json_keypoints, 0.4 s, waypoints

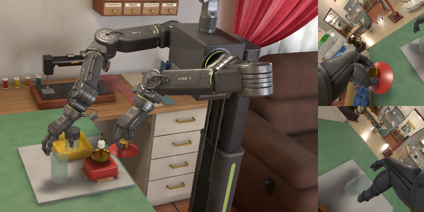R 615 92 998, 0 0 -100, 97 25 0, 78, tips 13 -6 104, 20 85 105, 5 84 105, -8 34 56, -18 33 50. L 467 302 1123, 0 1 -100, -94 -34 0, 25, tips 12 -20 105, 20 -58 105, 5 -57 105, -9 -36 47, -18 -35 43. Base. Camera 906 1367 1793, -41 -81 -42, -91 40 11
{"right": {"points": [615.1, 91.7, 1117.7, 567.4, 79.3, 997.8, 662.4, 104.3, 997.7], "thumb": [12.8, -6.3, 104.3], "index": [20.2, 84.7, 105.3], "middle": [5.4, 84.3, 105.2], "ring": [-8.3, 33.9, 55.5], "little": [-18.0, 33.2, 50.1]}, "left": {"points": [467.0, 301.4, 1243.2, 445.9, 294.4, 1123.2, 487.9, 309.7, 1123.3], "thumb": [12.4, -20.2, 104.6], "index": [19.7, -58.0, 105.5], "middle": [4.7, -57.0, 105.1], "ring": [-9.0, -35.9, 46.7], "little": [-18.5, -35.0, 42.6]}, "base": [0.0, 0.0, 0.000]}

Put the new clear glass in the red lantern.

{"right": {"points": [614.2, 88.2, 1088.9, 567.0, 75.9, 968.9, 661.4, 100.8, 968.9], "thumb": [12.8, -6.2, 104.3], "index": [20.1, 84.0, 105.3], "middle": [5.4, 83.9, 105.3], "ring": [-8.3, 34.0, 55.6], "little": [-17.5, 33.3, 49.5]}, "left": {"points": [467.1, 302.3, 1243.3, 452.9, 297.7, 1123.3, 481.1, 307.9, 1123.3], "thumb": [13.6, -33.1, 101.7], "index": [18.7, -51.0, 103.5], "middle": [4.7, -50.9, 103.1], "ring": [-9.2, -36.1, 46.4], "little": [-17.8, -34.2, 43.2]}, "base": [0.2, 0.0, 0.000]}
